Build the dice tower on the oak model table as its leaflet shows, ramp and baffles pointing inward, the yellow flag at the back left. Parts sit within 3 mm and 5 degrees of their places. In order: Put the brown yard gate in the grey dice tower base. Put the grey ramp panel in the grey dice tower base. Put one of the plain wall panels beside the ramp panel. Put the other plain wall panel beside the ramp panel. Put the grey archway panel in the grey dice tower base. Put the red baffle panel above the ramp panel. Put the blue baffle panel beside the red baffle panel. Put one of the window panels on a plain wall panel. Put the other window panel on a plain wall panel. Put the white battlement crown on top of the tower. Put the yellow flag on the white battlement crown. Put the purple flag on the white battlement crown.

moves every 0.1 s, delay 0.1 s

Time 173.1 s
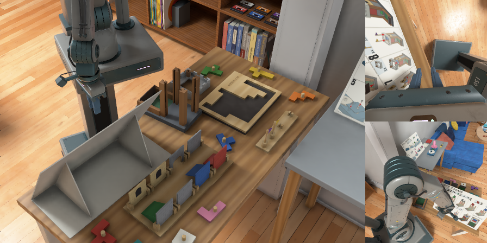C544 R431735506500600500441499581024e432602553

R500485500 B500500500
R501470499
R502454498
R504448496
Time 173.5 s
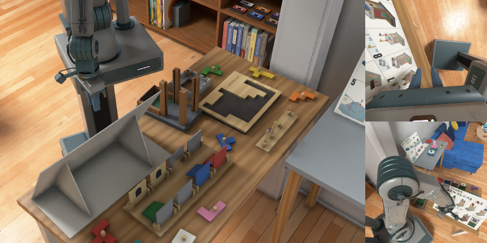C544 R431729506500600500441500581024e430600559

R507444491
R510444488500499500500
R515447482501498500500
R520453475501498500500
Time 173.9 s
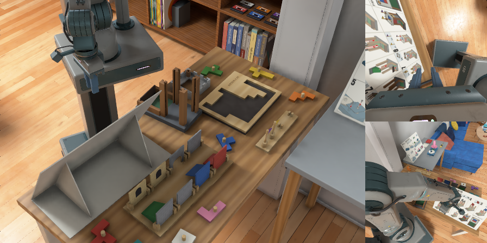C544 R433708503499600500441500580024e425597574

R526462467501498500500
R531473461500497500500
R534486457500497500500
R536497454500497499500
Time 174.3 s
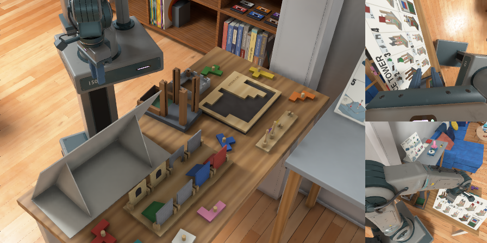C544 R443691491499600500438499579024e427598570

R537505454500497499500
R536509454500497500500
R535511454499497500500
R535512454499496500500
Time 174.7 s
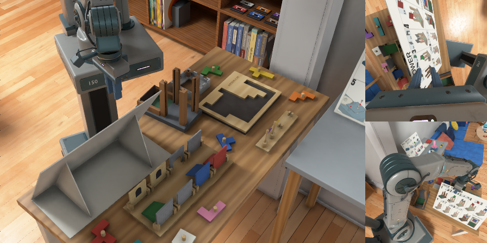C544 R457692473499600501435499576024e437603553

R534513453499496499500
R533513453499496499500
R532514452500496500500e524535457
R531515452500496500500e524540457
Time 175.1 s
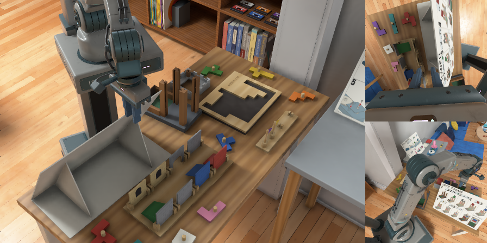C544 R471697454500600501431499572024e446613535

R530517451499495500500
R527520452499495499500
R523527456499496499500
R520537461499496500500
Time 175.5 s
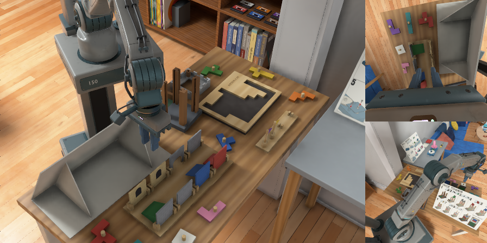C544 R483703435500600501427499568024e455631517

R516546470499497500500
R512552477500497500500
R507555485
R505555490
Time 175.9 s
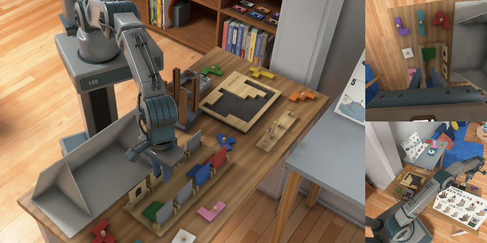C544 R489720423500600501424499565024e459653504

R503546495499500499500
R501534498
R499519500
hold
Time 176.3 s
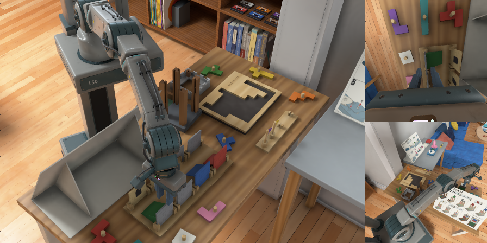C544 R491739420500600501423500564024e460663500

R500500500
hold
hold
hold
hold
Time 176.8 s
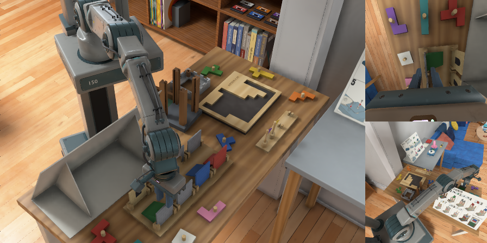C544 R491741420500600500423500564024e460663500

hold
R499506498
R499512497
R499515497500500501500
R500512499
hold
